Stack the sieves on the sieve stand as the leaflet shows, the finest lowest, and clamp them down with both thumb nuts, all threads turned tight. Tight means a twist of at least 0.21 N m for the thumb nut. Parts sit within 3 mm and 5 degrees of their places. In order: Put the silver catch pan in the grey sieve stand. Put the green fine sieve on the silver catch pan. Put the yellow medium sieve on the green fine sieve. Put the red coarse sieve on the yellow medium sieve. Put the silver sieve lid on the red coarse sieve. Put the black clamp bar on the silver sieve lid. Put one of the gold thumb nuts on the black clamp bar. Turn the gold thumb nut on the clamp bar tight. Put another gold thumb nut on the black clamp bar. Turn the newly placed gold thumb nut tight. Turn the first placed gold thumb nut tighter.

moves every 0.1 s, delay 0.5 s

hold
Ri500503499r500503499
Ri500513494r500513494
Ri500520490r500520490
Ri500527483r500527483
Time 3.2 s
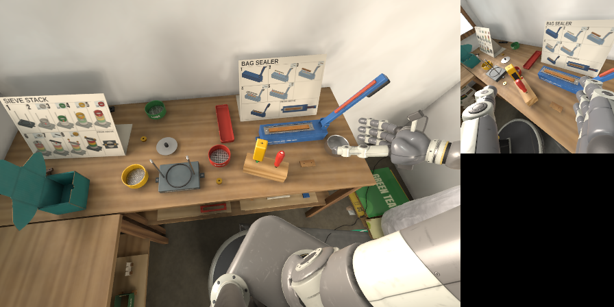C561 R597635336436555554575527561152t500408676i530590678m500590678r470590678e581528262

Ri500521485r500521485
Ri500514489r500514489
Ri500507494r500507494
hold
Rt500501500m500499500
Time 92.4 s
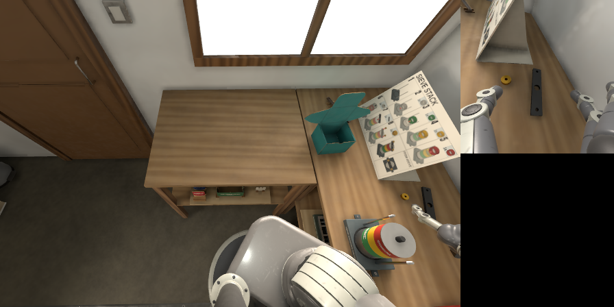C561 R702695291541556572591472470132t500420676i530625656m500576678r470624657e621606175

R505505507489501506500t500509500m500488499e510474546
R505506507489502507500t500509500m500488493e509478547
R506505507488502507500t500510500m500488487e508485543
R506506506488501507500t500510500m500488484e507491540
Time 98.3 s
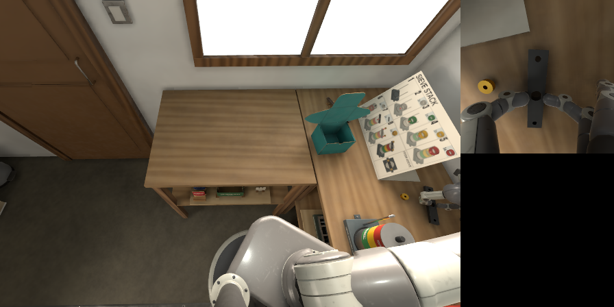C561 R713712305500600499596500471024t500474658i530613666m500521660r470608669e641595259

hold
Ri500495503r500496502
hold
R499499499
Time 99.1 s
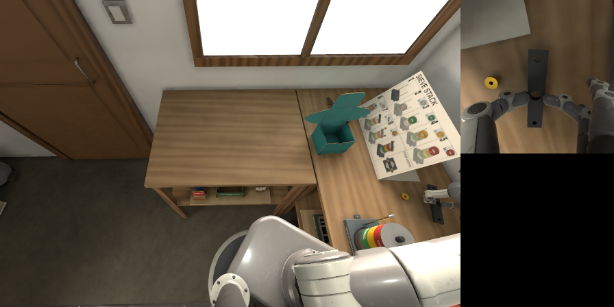C561 R713708305499600499596500471023t500474659i530600674m500520660r470597675e640592258

R476474486
R475472487
R474470491
R475471494
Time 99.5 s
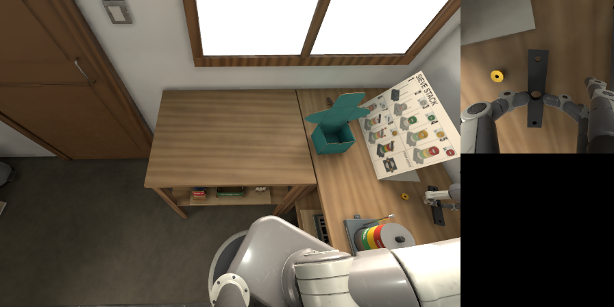C561 R710705302500600499596500471023t500474659i530598675m500520660r470595676e639586256

R480477496
R485484499
R492491500
hold
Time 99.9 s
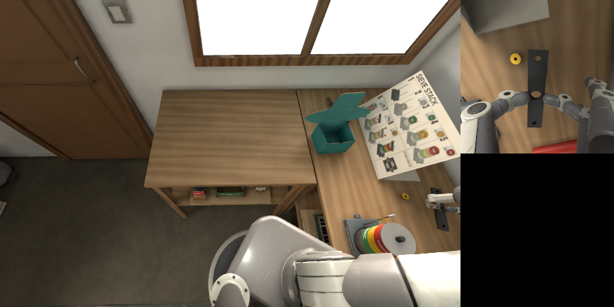C561 R699692296500600500596499471023t500474659i530598675m500520660r470595676e633570248

hold
hold
B496500499
B483500497
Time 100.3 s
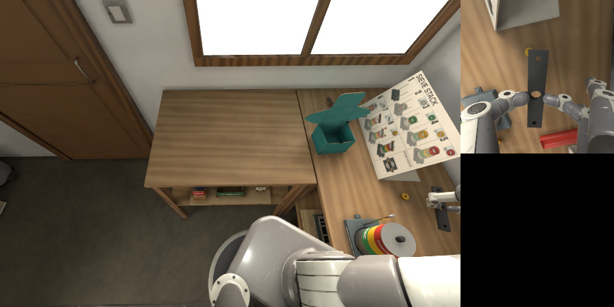C561 R691683294500600500596500471023t500474659i530598675m500520660r470595676e626558245

B468500495
B457500494
B454500493
B460500493
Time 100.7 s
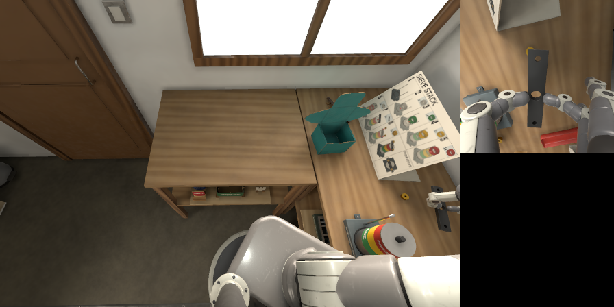C561 R690682294500600499596500471023t500474659i530598675m500520660r470595676e626558245

B473500495
hold
hold
hold
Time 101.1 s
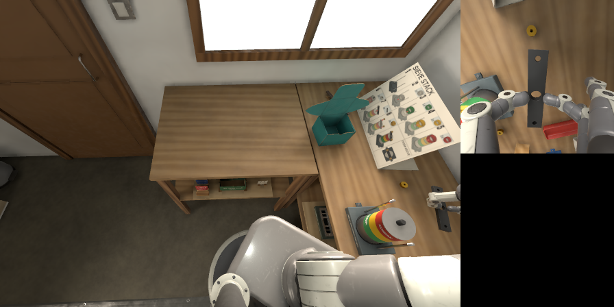C561 R691682294499600499596500471023t500474659i530598675m500520660r470595676e626558245

hold
hold
hold
hold
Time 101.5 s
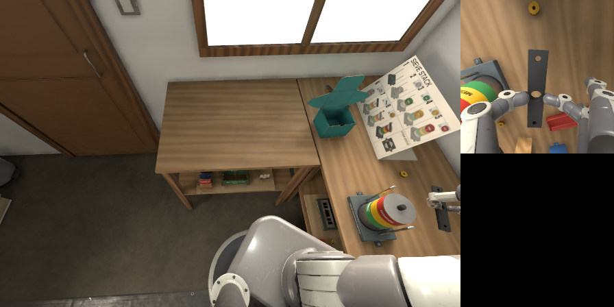C561 R691682294500600500596500471023t500474659i530598675m500520660r470595676e626558245

hold
R498498500
R490493499500499500500
R480487499500498500500
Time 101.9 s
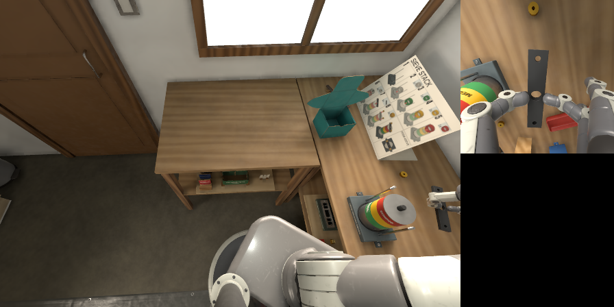C561 R691682294500600499596500471023t500474659i530598675m500520660r470595676e626558245

R469479498500496500500
R461474497500495500500
R457473498500493500500
R454473497499491501500
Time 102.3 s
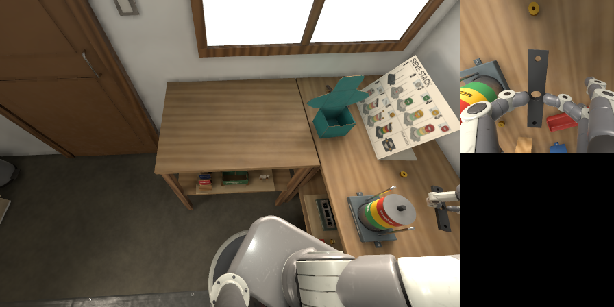C561 R689682294499600499596500471023t500474659i530598675m500520660r470595676e625558245

R452475497499489501500e464472491
R452478497500488501500
R451485496500489501500
R452493497500491501500
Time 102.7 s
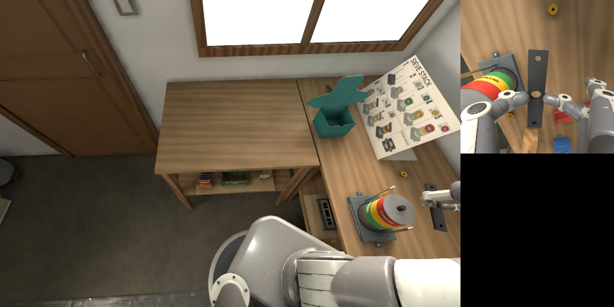C561 R675672293501600500597499478023t500474659i530598675m500520660r470595676e616547242

R460500498500494501500
R471504498500496501500
R483504499
R492503500500499501500
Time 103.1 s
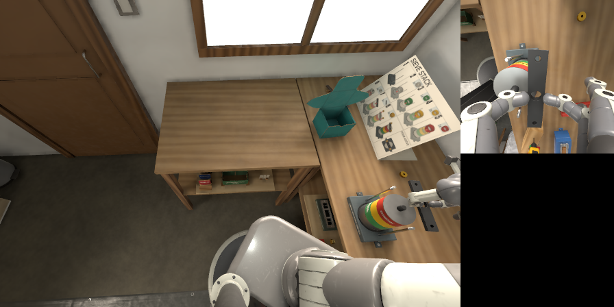C561 R654662292501600499600499494023t500474659i530598675m500520660r470595676e599534239

hold
hold
hold
hold
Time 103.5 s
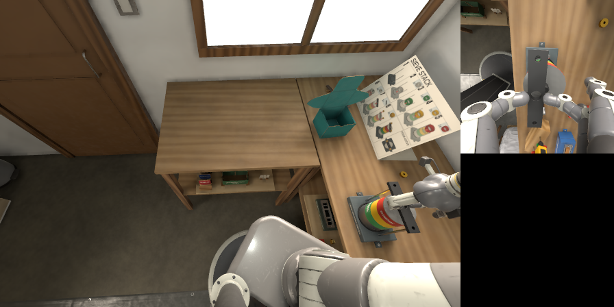C561 R639663291501600499600499503023t500474659i530598675m500520660r470595676e587527240

hold
R504500500
R509500501499499500500
R513501502
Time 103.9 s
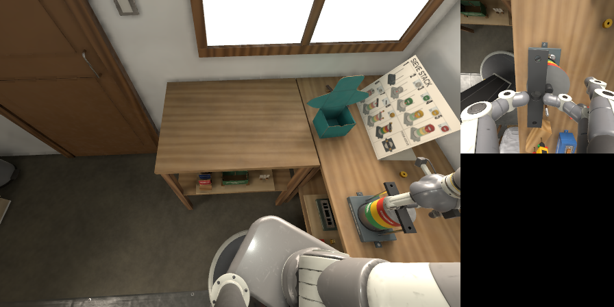C561 R637663291501600499600499504023t500474659i530598675m500520660r470595676e586527240

R514501502499499501500
R511502501
R508503501
R504502500
R501502500
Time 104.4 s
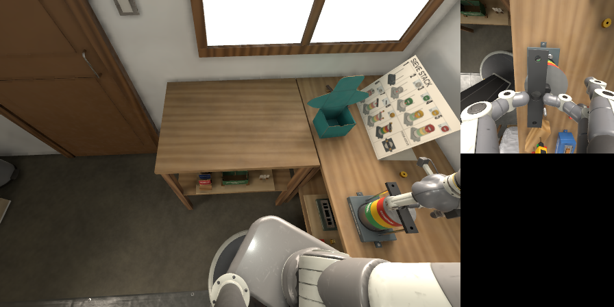C561 R639663291501600499600499504023t500474659i530598675m500520660r470595676e588527240

R500502500
R500502500
R500502500
R500502500
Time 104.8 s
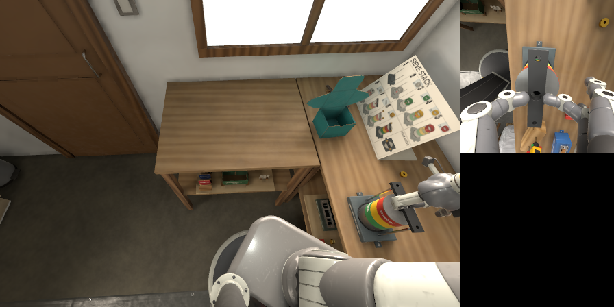C561 R644664291499600498600501505023t500474659i530598675m500520660r470595676e593530240

R500502500e503502497
R500502500
hold
hold
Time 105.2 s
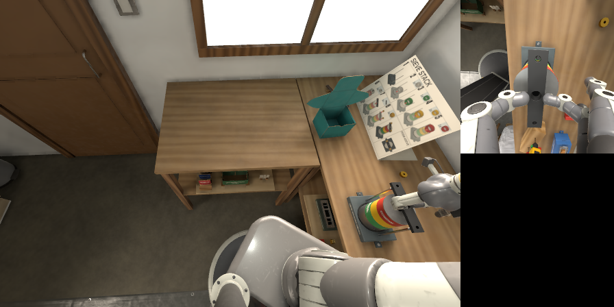C561 R645665291500600498600500505023t500474659i530598675m500520660r470595676e594530240

hold
R500501501
R500503501
R500504502
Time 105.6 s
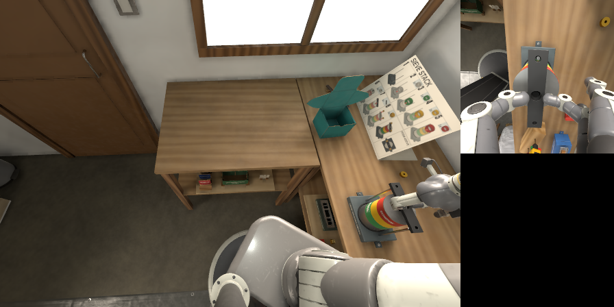C561 R645666291500600498600500505023t500474659i530598675m500520660r470595676e595531239

R500504502
R500504502
R500504502
R500503502
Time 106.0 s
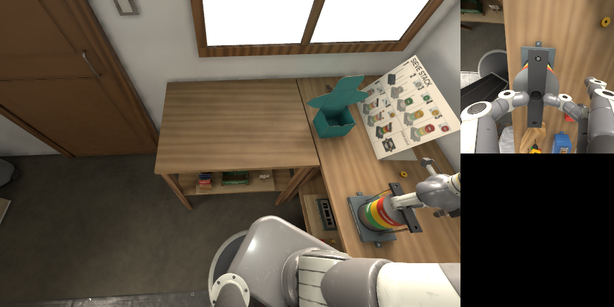C561 R645667292500600498600500505023t500474659i530598675m500520660r470595676e595531239

R500502502
R500502502
R500502501
R500502501
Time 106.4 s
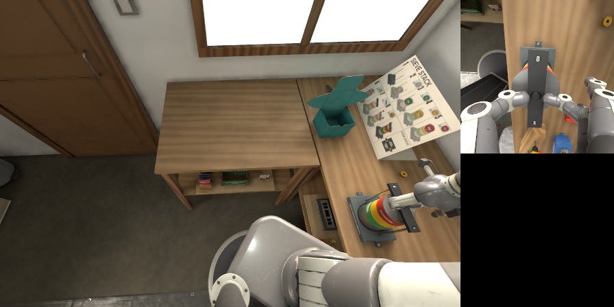C561 R645669292500600498600500505023t500474659i530598675m500520660r470595676e596532240

R500503501
hold
hold
R499501500
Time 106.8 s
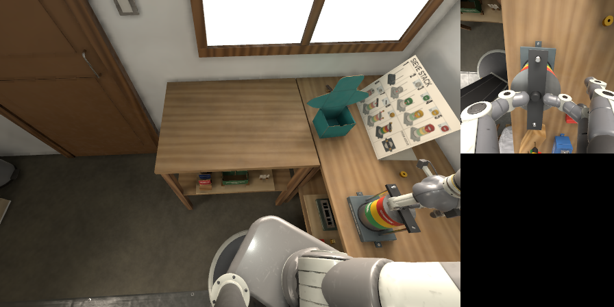C561 R645670292500600498600500505023t500474659i530598675m500520660r470595676e597532240

hold
hold
hold
Rt500505498m500492496
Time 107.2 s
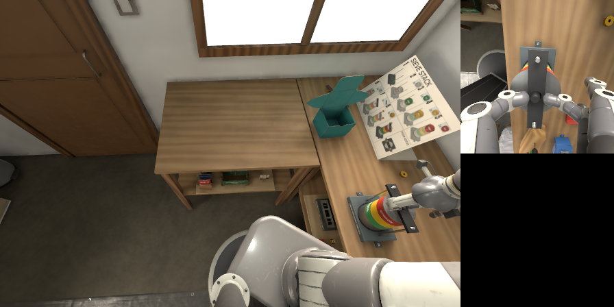C561 R645670292500600498600500505023t500474659i530598675m500520660r470595676e598533240

R500499500t500499500m500499500
R500496500t500498500m500501500
R500493501500499500500t500497500m500503500
R501488501500495499500t500495500i500503498m500507500r500504498
R503484502500489499500t500491500i500515491m500512500r500516491
R508486509500477499500t500493500i500516490r500520488
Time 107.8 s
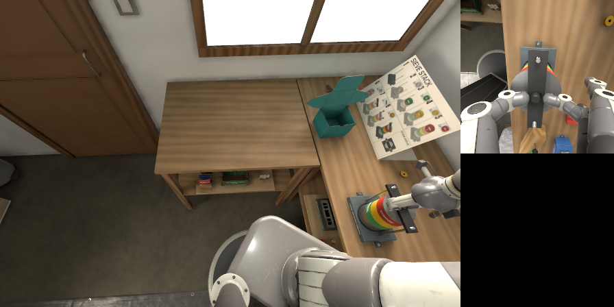C561 R645670292500600498600500505023t500473659i530598675m500520660r470595676e598533240

R516492517500466499500t500496500i500516489r500516490
R524498525499460499500t500499499i500513490r500514490e527516499
R530503530500458498500i500510492r500510492e535522501
R533509532500457498500i500507494r500507494e538527505
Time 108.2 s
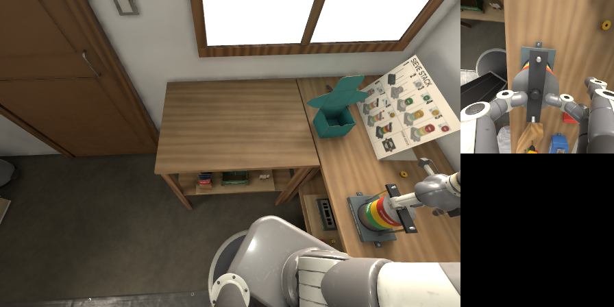C561 R645666292501600498599499511031t500470659i530600674m500525660r470598675e595531240

R533515533500457498500
R532521531500458498500r500504496
R531526528501458498500
R530530526501458497500
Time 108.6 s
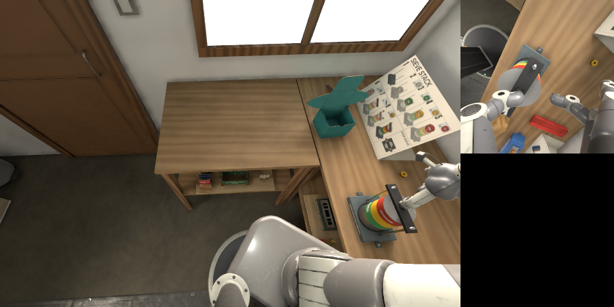C561 R653663301503600499580498560045t500465658i530619661m500533660r470620661e600534239

R529533524501458497500r500503497e530540509
R528535524501457497500e529543509
R527536522501458497500e525544511
R527536521501459497500
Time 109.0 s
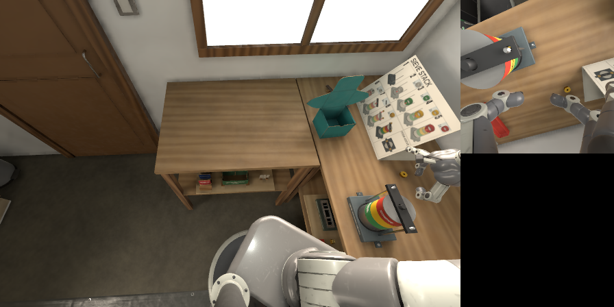C561 R666670313505600501534498594045t500465657i530624657m500533660r470622660e617548242

R526535521501459497500r500503497
R525534521501461497500
R525532521501463498500
R522528518501467498500r500503497
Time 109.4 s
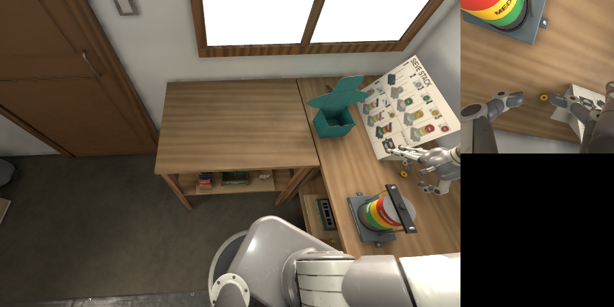C561 R681686326505600506461497592045t500465657i530624657m500533660r470621660e631567247

R518523515501473497500
R512514510501483498500r500503497
R506506506500491499500r500503497
R503503503500496499500r500503497
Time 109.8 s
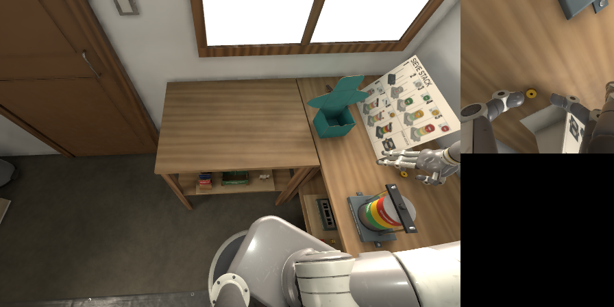C561 R692701335503600509415498552045t500465657i530624657m500533660r470620661e640586255

R502502502501497499500r500503497
hold
R501500500r500505496
Rr500506495
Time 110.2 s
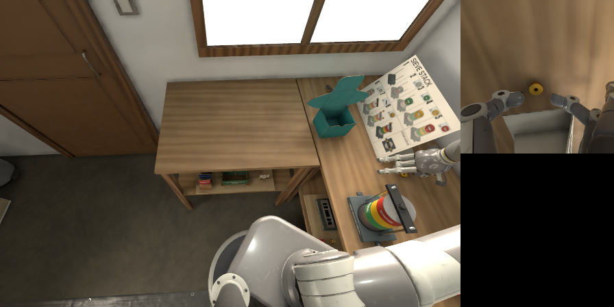C561 R698709341501599510402499521045t500465657i530624657m500533660r470618663e641601263

Rr500505496
Rr500505496
Rr500505496
Rr500505496
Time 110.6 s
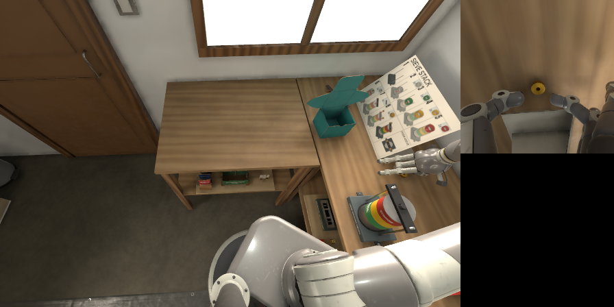C561 R700710342501599511401499515045t500465657i530624657m500533660r470616665e641603264

R499493501
R499484502e499491498
R500475504r500502498e498488499
R501469506e497486502
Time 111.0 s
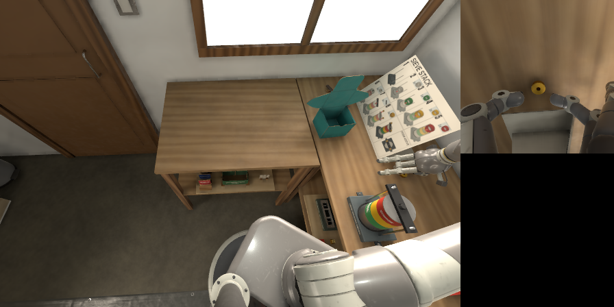C561 R700710342501599511401500516045t500465657i530624657m500533660r470621661e641603264

R501470508e496487504
R502475508e496490507
R501484505e498495505
R501491503
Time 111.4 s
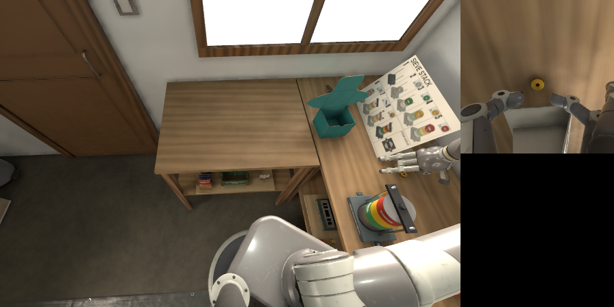C561 R700706342501599511401500516045t500465657i530624657m500533660r470623659e641601263

R501495501
hold
R500499500
hold
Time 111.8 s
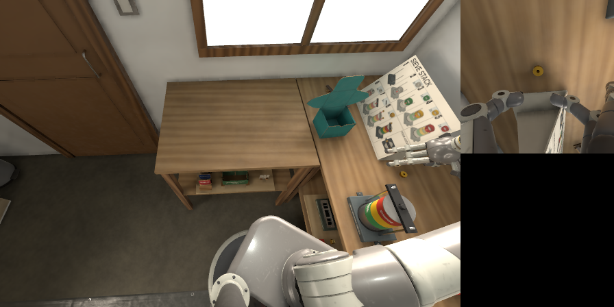C561 R700694345501599511401500516045t500465657i530624657m500533660r470623659e640596265

hold
R499508497
R497517494
R496525491
R496529490
R496529493
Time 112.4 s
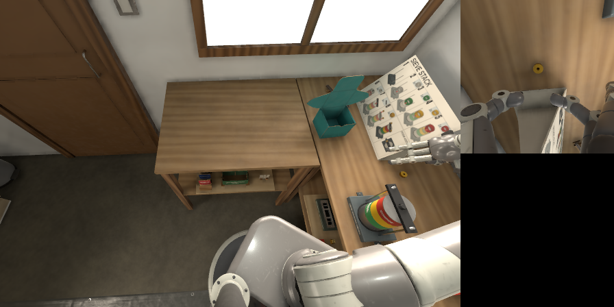C561 R700692346501599511401500516045t500465657i530624657m500533660r470623659e639595266

R496524496
R498516497
R500509498
R500504499
